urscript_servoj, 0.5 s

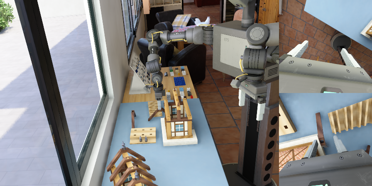R joints 88 55 -124 113 -57 -14 -6, 406 -383 104, 0 0 -100, -49 -87 0, 53. L joints 143 51 -133 115 -78 29 130, 441 400 433, 0 0 -100, -26 -97 0, 110. Torso joints 818. Base. Camera 1201 1052 978, -38 -82 -42, -89 45 -10
servoj([1.5343, 0.9544, -2.1593, 1.9719, -0.9986, -0.2457, -0.1098]) # right
rq_move(132) # right
servoj([2.4980, 0.8845, -2.3195, 2.0149, -1.3661, 0.5006, 2.2773]) # left
rq_move(0) # left
set_torso([0.818])
set_base([0.000, 0.000, 0.0000])

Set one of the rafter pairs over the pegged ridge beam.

servoj([1.5000, 0.9443, -2.1598, 1.9448, -0.9711, -0.2593, -0.1280]) # right
